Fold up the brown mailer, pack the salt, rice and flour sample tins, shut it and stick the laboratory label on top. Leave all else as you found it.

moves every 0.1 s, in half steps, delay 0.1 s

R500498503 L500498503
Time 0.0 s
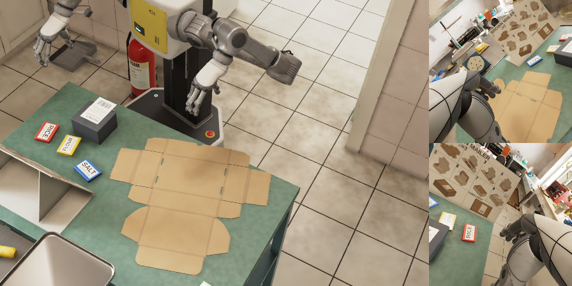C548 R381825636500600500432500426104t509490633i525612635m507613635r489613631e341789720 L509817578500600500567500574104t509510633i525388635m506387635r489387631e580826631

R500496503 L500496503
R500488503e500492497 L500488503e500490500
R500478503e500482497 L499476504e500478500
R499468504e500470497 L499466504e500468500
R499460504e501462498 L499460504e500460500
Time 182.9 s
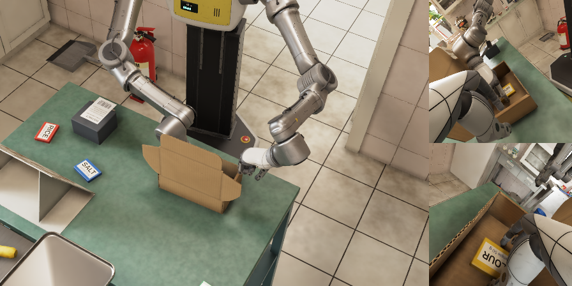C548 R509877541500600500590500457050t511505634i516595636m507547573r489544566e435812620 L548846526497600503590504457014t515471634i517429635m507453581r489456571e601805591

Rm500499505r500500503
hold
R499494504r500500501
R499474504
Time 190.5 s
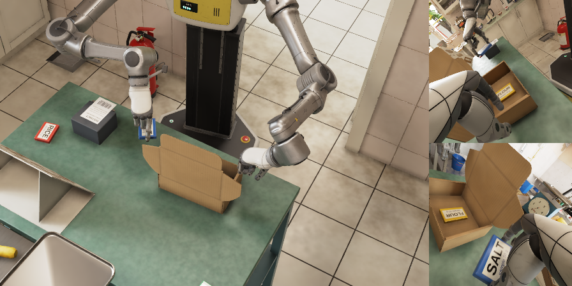C548 R465844570501600500507499400054t511503634i516599636m507549568r488546560e390812644 L548846526497600503590504457014t515471634i517429635m507453581r489456571e601805591

R578522451500538500500t500517500e607514434
R573528442499538502500t500517500
R568530442499536502500t500517500
R560530449499532502500t499517500
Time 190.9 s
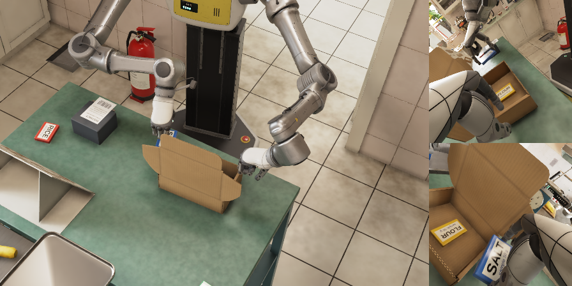C548 R481848560501600500480500402054t511503634i516599636m507549568r488546560e411816631 L548846526497600503590504457014t515471634i517429635m507453581r489456571e601805591

R552526455499528502500t499517500
R540520463500522500500t499517500
R530514471500516500500t499517500
R516508485t499517500
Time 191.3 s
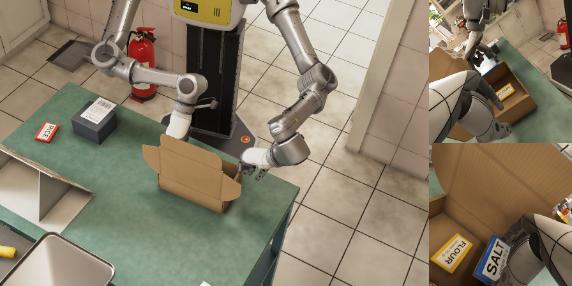C548 R493853550500600500460500408054t511503634i516599636m507549568r488546560e430817624 L548846526497600503590504457014t515471634i517429635m507453581r489456571e601805591

R505504497497504500500t499517500
Rt499517500
Rt499517500
R497502503t499517500i501484501
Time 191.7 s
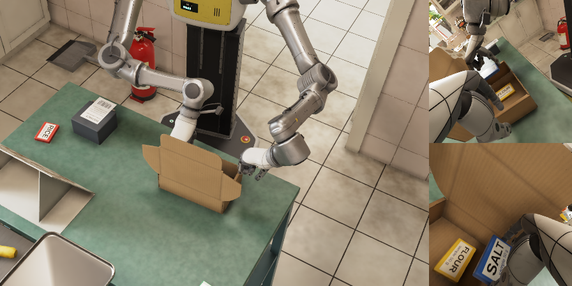C548 R495855548500600499456500410054t511503634i516599636m507549568r488546560e434817623 L548846526497600503590504457014t515471634i517429635m507453581r489456571e601805591

R497524503t499517500e502504501
R497548503t499517500e502514507
R497564503t499517500e507524511
R497568503t499517500e510528513
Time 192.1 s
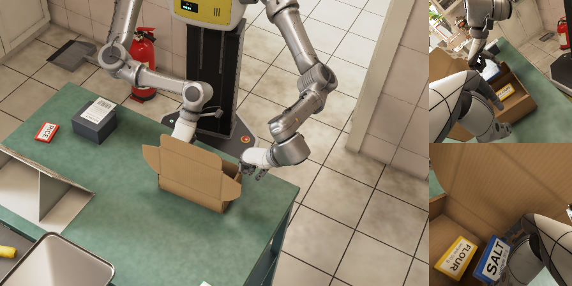C548 R495860548500600500456499410054t511503634i517599636m507549568r488546560e434818624 L548846526497600503590504457014t515471634i517429635m507453581r489456571e601805591

R499560504t499517500
R498550506t499517500
R499538504500500500500t499517500
R499528504t499517500
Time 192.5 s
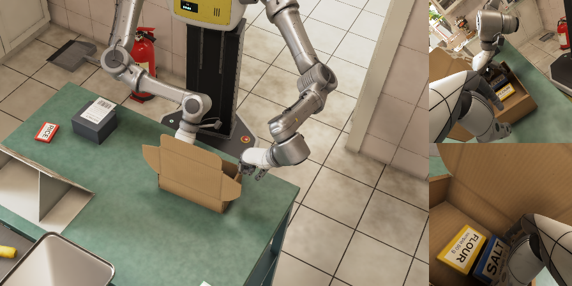C548 R495873548500600500456500410054t511503634i517599636m507549568r488546560e435824627 L548846526497600503590504457014t515471634i517429635m507453581r489456571e601805591

R499514502t499517500
Rt499517500
Rt499517500
Rt499517500
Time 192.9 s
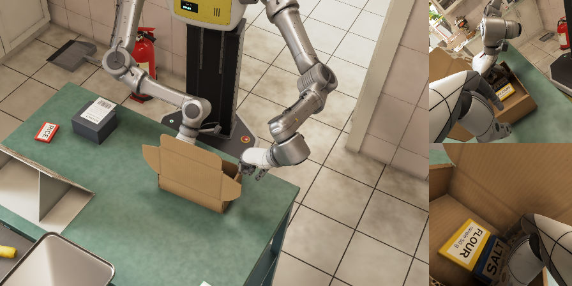C548 R495877548500600500456500410054t511503634i517599636m507549568r488546560e436826628 L548846526497600503590504457014t515471634i517429635m507453581r489456571e601805591

Rt499513500i500488500
Rt500504500i500496500
Rt500499500i500501500
hold
Rt500499500i500501500
hold
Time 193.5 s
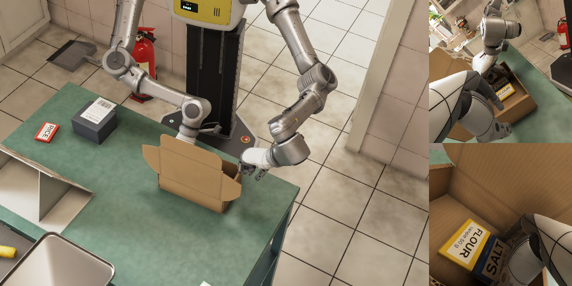C548 R495877548500600500456500410057t511501634i517601636m507549568r488546560e436826628 L548846526497600503590504457014t515471634i517429635m507453581r489456571e601805591

Rt499497500i500503500
Rt499494500i500506500m500499504r500499503
Rt499494500m500499506r501498506
Ri500503500m500500506r501497507
Rt500498500i500501500m500500507r501498507
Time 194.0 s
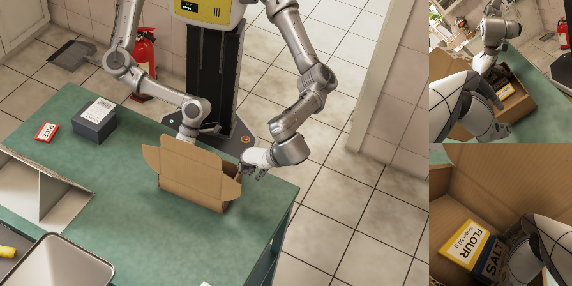C548 R495877548500600500456500410065t510496634i517607636m507548571r489545563e436826628 L548846526497600503590504457014t515471634i517429635m507453581r489456571e601805591

Rm500500506
R499492504m500499505r500500503
R499474504
R499450502
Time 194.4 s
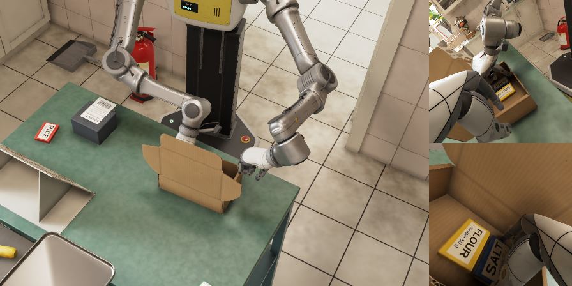C548 R495876548500600500456500410068t509494634i517608636m507547579r490543570e436826628 L548846526497600503590504457014t515471634i517429635m507453581r489456571e601805591

R499422502e493466481
R499406507r500500501e488458477
R494416534500498497500
R486438562500496494500
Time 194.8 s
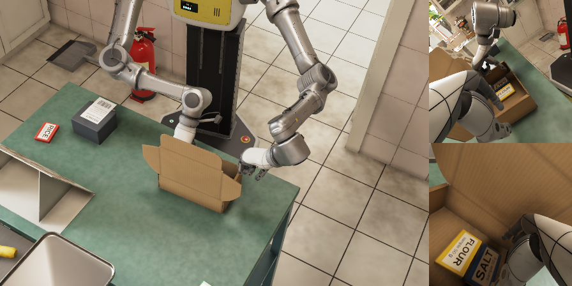C548 R495863548500600499456499410068t509494634i517608636m507547580r489543571e433820625 L548846526497600503590504457014t515471634i517429635m507453581r489456571e601805591

R468464583499494492500
R449484591499494492500
R424496577499496492500e409522554
R405498558500496494500e401510557
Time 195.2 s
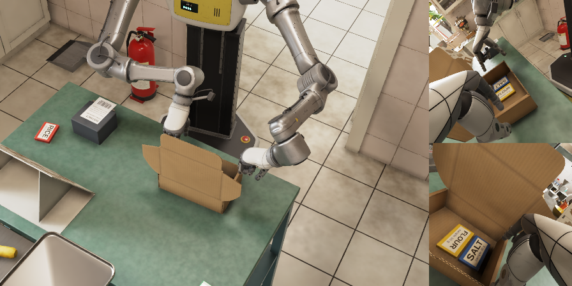C548 R489854563505600498460500408067t509494634i517608636m507547580r489543572e421824631 L548846526497600503590504457014t515471634i517429635m507453581r489456571e601805591

R394500541500496494500e400502562
R390502533500496494500e403500567
R387500527e405492571
R387498527500498494500e411486574
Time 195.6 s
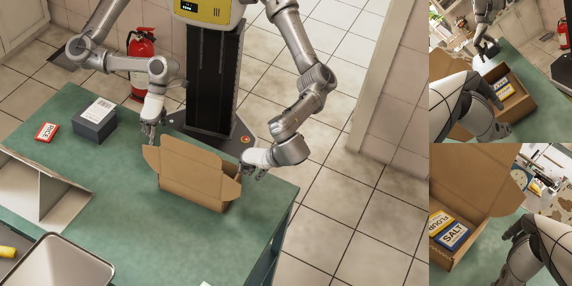C548 R469854572510599496462500407067t509494634i517608636m507547580r489543572e400825644 L548846526497600503590504457014t515471634i517429635m507453581r489456571e601805591

R389498526500498494500e415482578
R387500524500496494500e420478581
R388500523498496496500e427474582
R390500524498498496500e433470585
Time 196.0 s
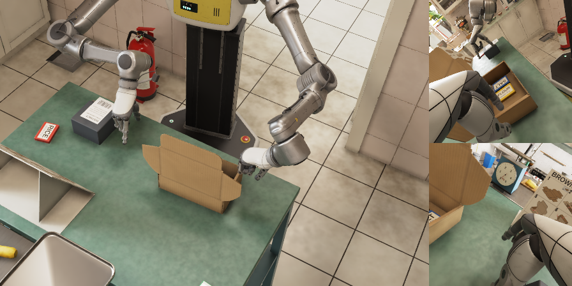C548 R447854577513599496464501407067t509494634i517608636m507547580r489543572e382822660 L548846526497600503590504457014t515471634i517429635m507453581r489456571e601805591

R390498524498498496500e438466584
R390498524498498496500e444462584
R390500524497498495500e451458582
R390498524497498495500
